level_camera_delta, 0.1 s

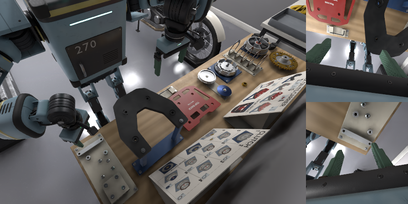R -247 618 251, 0 100 1, -19 1 -98, 63. L 82 416 457, 0 100 -1, -77 -1 -63, 110. Base. Camera 771, 4 82 57, 100 -5 0

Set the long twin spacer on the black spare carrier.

R496530502500467500493 L524546526500499500500 B500500500
